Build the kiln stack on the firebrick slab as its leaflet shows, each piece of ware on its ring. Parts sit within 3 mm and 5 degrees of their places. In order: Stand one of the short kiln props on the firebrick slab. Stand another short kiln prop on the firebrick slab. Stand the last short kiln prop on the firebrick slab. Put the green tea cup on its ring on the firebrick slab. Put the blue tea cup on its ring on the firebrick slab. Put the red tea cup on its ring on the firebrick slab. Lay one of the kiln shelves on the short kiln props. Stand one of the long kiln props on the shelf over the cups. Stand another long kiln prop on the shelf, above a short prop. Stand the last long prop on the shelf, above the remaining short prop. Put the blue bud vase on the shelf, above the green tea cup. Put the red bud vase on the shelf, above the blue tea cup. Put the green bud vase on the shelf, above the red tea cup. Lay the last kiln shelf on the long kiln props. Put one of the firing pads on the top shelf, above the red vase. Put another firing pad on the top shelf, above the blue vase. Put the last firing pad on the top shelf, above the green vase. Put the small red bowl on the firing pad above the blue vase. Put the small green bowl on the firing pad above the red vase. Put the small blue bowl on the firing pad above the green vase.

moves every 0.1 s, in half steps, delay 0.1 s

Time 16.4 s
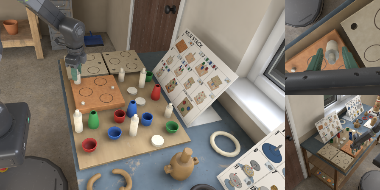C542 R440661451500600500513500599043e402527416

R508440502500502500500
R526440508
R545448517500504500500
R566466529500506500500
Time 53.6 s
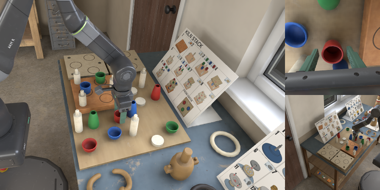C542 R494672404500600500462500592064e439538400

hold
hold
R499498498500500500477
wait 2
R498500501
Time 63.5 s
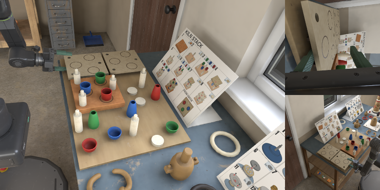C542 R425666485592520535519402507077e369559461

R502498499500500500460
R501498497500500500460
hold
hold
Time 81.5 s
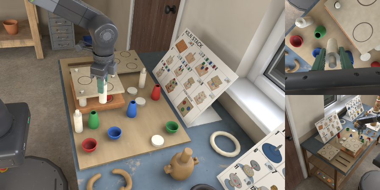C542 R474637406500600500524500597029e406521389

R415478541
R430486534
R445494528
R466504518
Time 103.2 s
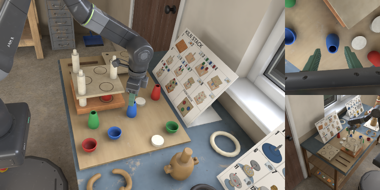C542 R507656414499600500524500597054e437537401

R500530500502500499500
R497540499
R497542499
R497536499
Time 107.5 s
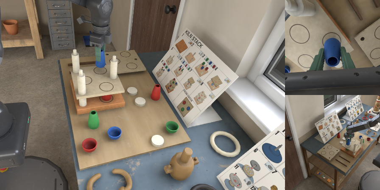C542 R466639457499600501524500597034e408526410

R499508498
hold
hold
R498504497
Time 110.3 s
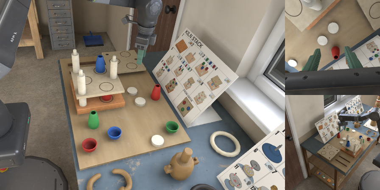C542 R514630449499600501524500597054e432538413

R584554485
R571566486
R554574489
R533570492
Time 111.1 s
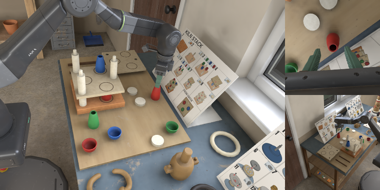C542 R534655446499600500524500597054e454559418

hold
R497498499
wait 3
R499506498
R500516500
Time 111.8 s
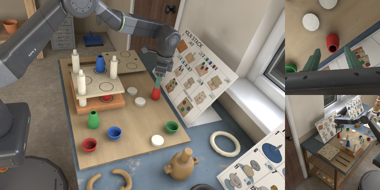C542 R534656446500600500524500597054e454559418

R498530501
R498542501
R497544499
R499538498
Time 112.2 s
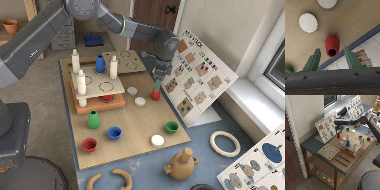C542 R535662446500600500524500597054e456562419

R499526498
R499516498
hold
R499500498
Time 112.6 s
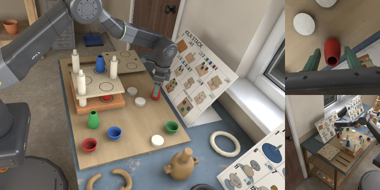C542 R535669446500600500524500597054e458565420

R499498498500500500474
hold
hold
hold
hold
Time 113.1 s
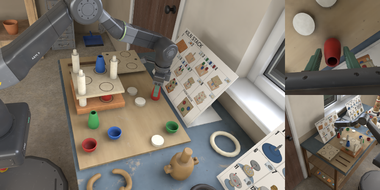C542 R535669446500600500524500597038e458565420

hold
R497496499
R497486499500500500493
R499470498500500500504
R499444498
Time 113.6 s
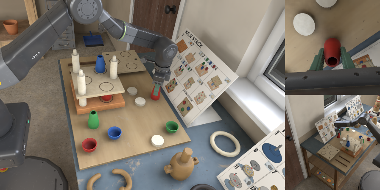C542 R534668446499600500524500597034e457565420

R499418498
R499400498
R499392498
R497388499
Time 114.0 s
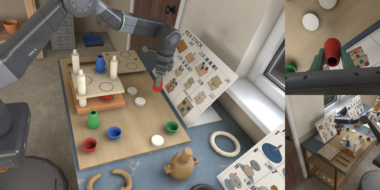C542 R535652446500600500524500597035e453558418

R492388498
R476398495
R456410493
R428428489
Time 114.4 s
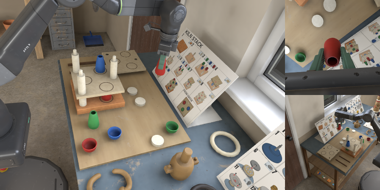C542 R533629446500600500524500597035e447550415

R406448486
R394464486
R391476485501500502500
R390482486
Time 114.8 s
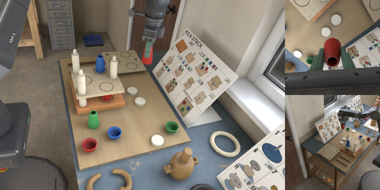C542 R514617443500600500524500597035e431536409

R389484484
R389484484
R390486483
R390486483
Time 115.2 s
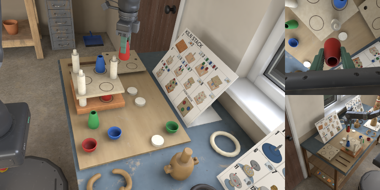C542 R490613440500600501524499597035e412525400

R390488486
R391500485
R399516486
R419540489
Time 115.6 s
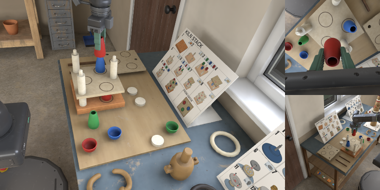C542 R466612437500600500524500597035e394519390

R445562493
R472584496
R490594499
R498588501
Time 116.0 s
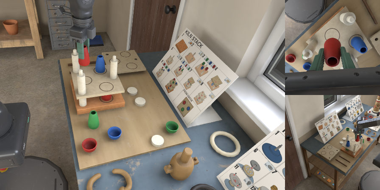C542 R453625436499600500524500597034e391518388

R500570500
R499546498
R499526498
R499510498
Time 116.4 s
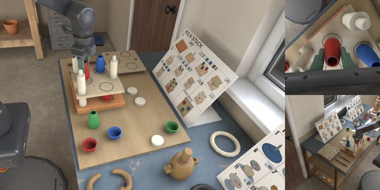C542 R453641436499600500524500597035e397520396

R501502497
hold
hold
hold
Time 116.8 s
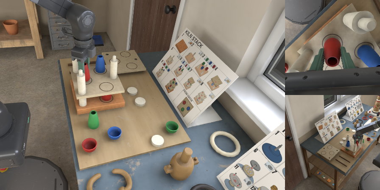C542 R453643436499600500524500597035e398520397

hold
R500498500
hold
R500500500
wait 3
R499504498
R498508497
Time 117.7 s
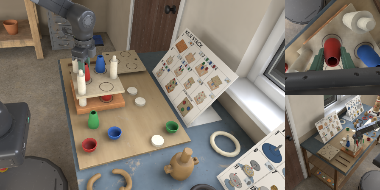C542 R453643436499600500524500597035e398520397

R500508496
R501506497500500500517
hold
hold
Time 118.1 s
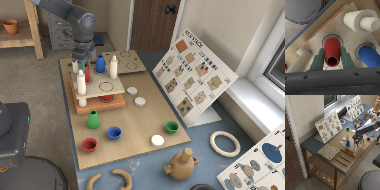C542 R453645436499600500524500597035e399521398

hold
hold
hold
hold
R499488498
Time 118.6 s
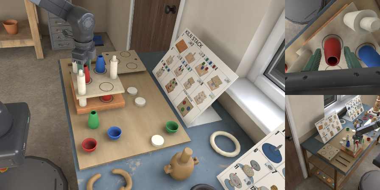C542 R453645436499600500524500597052e399521398

R499472498
R499448498
R501426497
R504418486
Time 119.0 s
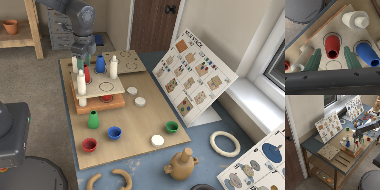C542 R453636436499600500524500597052e396520395

R509422472
R518442448
R528466425500500500503
R535490410
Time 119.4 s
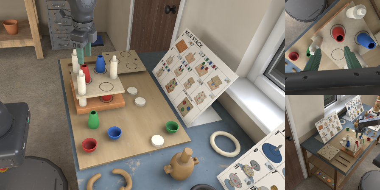C542 R456622427499600501524499597052e389517385

R537508401
R536526400
R535540405499500498500
R531558419
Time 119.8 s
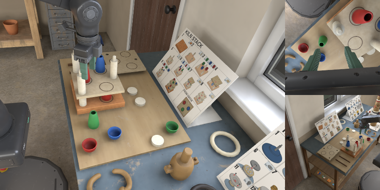C542 R464625406499600501524499597055e389517381

R524574435
R516590460
R508596482
R501586495
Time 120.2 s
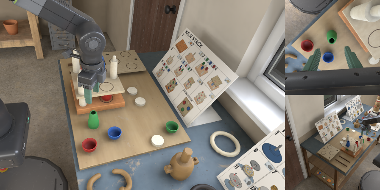C542 R469642395499600501524499597055e400519384

R499570498
R498546501
R497526499
R497512499
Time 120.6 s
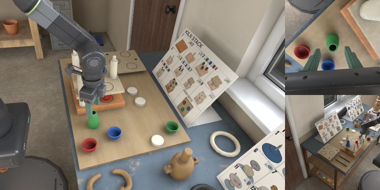C542 R469655394500600501524499597055e412523389

hold
hold
hold
R498506501
R498516501
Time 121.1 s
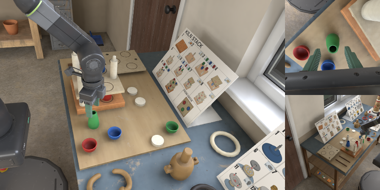C542 R469656394500600501524499597055e414523389

R498530501
R498540501
R500542500
R500536500
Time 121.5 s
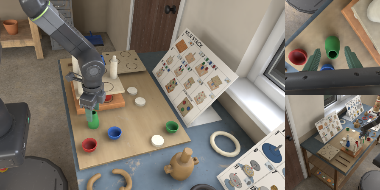C542 R468663395500600501524499597055e419525392

R500526500
R498516501
R497506499
hold
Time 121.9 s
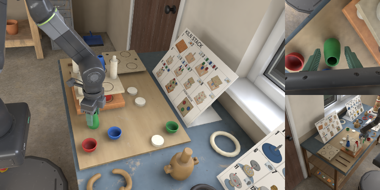C542 R469669395500600501524499597055e425528394

hold
R499500498499500498474
hold
hold
R498498501
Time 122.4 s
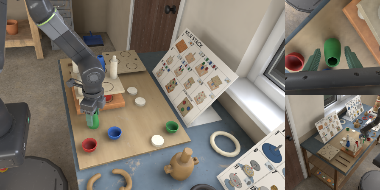C542 R469669394500600500524500597052e425528394

hold
hold
R499494498500500500494
R499484498
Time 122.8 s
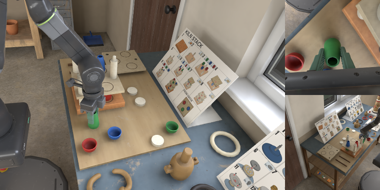C542 R469669395500600500524500597034e425528394

R497466499
R498446501
R500428507
R504416519
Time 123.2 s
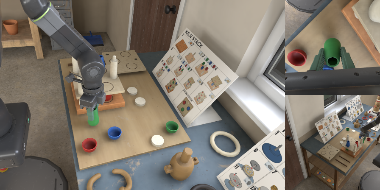C542 R469662395500600500524500597034e418525392

R508416537
R513428557
R516444574
R519458584
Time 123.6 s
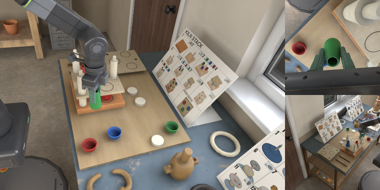C542 R470645402500600500524500597034e406521389

R520472586
R519484584
R517496571
R513512553
